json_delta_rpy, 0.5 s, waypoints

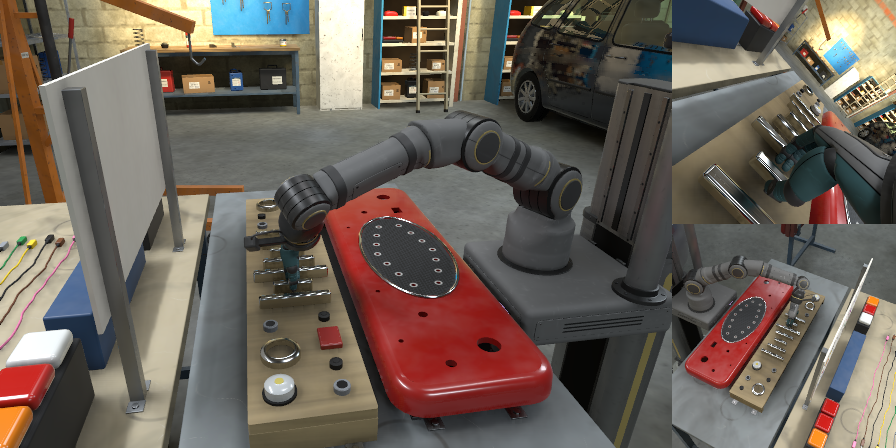R 577 87 930, 0 0 -100, 1 -100 0, 23, tips 13 22 104, 18 57 105, 3 57 106. Base. Camera 623 846 1374, -15 -90 -41, -99 16 0

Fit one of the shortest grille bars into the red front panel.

{"arm": {"position": {"x": 0.0, "y": 0.1, "z": -6.5}, "grip": 0.17, "thumb": {"thumb_x": 0.0, "thumb_y": 5.0, "thumb_z": 0.0}, "index": {"index_x": 0.0, "index_y": -5.0, "index_z": 0.0}, "middle": {"middle_x": 0.0, "middle_y": -6.0, "middle_z": 0.0}}, "base": {"forward": 0.3, "left": 0.1, "turn_left": 0.0}}
